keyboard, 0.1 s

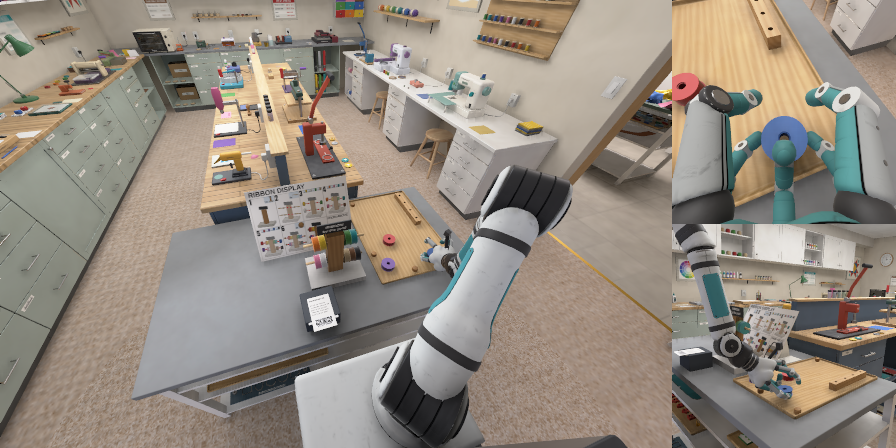R 409 793 616, 5 64 77, 56 62 -55, 57, tips 0 -53 147, 50 -17 147, 21 29 148, 13 -17 94, -33 -10 148. Base. Camera 844, 0 71 70, 100 0 0

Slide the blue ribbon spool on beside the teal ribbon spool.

> r1 x15
